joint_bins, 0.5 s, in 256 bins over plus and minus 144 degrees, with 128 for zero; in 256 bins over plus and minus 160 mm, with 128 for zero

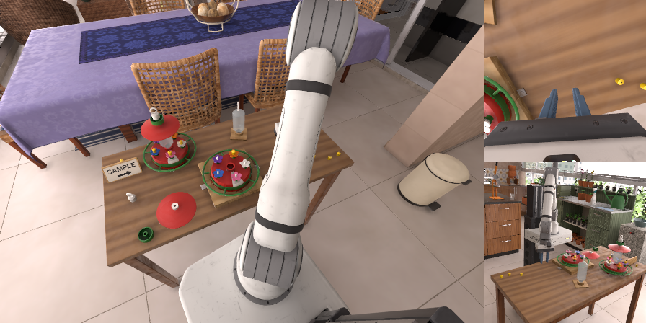R joints 46 33 113 1 34 -25, 402 -350 88, 1 0 -100, -36 -93 -1, 28. Torso joints 476. Base. Head -31 52. Camera -12 111 740, 53 -32 -79, -51 -86 0

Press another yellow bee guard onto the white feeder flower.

137 135 118 128 131 121 64 128 128 128 128 128 128
